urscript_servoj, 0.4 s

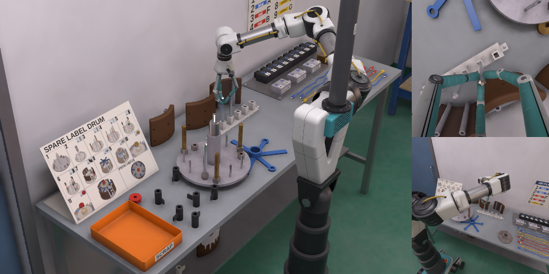R joints 110 43 -123 91 104 -71 12, 637 -306 148, 0 0 -100, 87 49 0, 7, tips 0 -7 199, 10 6 199, -9 6 199. Torso joints 400. Base. Camera -708 1463 1463, 52 -64 -56, -77 -63 1
servoj([1.9209, 0.7592, -2.1450, 1.5837, 1.8096, -1.2388, 0.2065])
rq_move(245)
set_thumb([0.000, -0.007, 0.199])
set_index([0.010, 0.006, 0.199])
set_middle([-0.009, 0.006, 0.199])
set_torso([0.400])
set_base([0.000, 0.000, 0.0000])

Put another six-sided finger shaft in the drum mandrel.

servoj([1.9659, 0.7646, -2.1250, 1.5856, 1.8368, -1.2926, 0.1994])
set_thumb([0.000, 0.009, 0.193])
set_index([-0.008, -0.005, 0.191])
set_middle([0.010, -0.007, 0.191])
